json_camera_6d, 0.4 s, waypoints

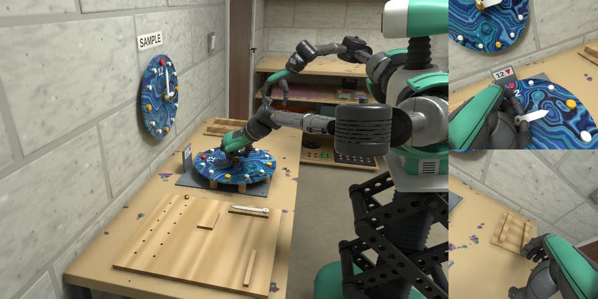R 197 -187 1295, 1 91 42, -87 -20 46, 60, tips 15 9 124, 21 84 126, 4 85 125, -12 85 121, -28 87 109. L 38 24 1073, 6 69 72, 98 11 -18, 3, tips 17 -34 106, 18 -59 108, 7 -44 63, -10 -42 56, -22 -42 51. Base. Camera 528, 0 -91 -42
{"right": {"position": [0.197, -0.187, 1.295], "rotation": [-0.500, 0.367, -0.785, -0.866, -0.200, 0.458], "gripper": 0.060, "thumb": [0.015, 0.009, 0.124], "index": [0.021, 0.084, 0.126], "middle": [0.004, 0.085, 0.125], "ring": [-0.012, 0.085, 0.121], "little": [-0.028, 0.087, 0.109]}, "left": {"position": [0.038, 0.024, 1.073], "rotation": [0.200, -0.713, 0.672, 0.978, 0.106, -0.179], "gripper": 0.003, "thumb": [0.017, -0.034, 0.106], "index": [0.018, -0.059, 0.108], "middle": [0.007, -0.044, 0.063], "ring": [-0.010, -0.042, 0.056], "little": [-0.022, -0.042, 0.051]}, "base": [0.000, 0.000, 0.000]}

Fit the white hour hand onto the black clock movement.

{"right": {"position": [0.197, -0.187, 1.295], "rotation": [-0.500, 0.367, -0.785, -0.866, -0.201, 0.458], "gripper": 0.060, "thumb": [0.015, 0.009, 0.124], "index": [0.021, 0.084, 0.126], "middle": [0.004, 0.085, 0.125], "ring": [-0.013, 0.085, 0.122], "little": [-0.027, 0.087, 0.109]}, "left": {"position": [0.038, 0.023, 1.073], "rotation": [0.187, -0.806, 0.561, 0.978, 0.097, -0.186], "gripper": 0.000, "thumb": [0.018, -0.041, 0.103], "index": [0.019, -0.052, 0.105], "middle": [0.007, -0.045, 0.063], "ring": [-0.010, -0.042, 0.056], "little": [-0.022, -0.042, 0.050]}, "base": [0.000, 0.000, 0.000]}
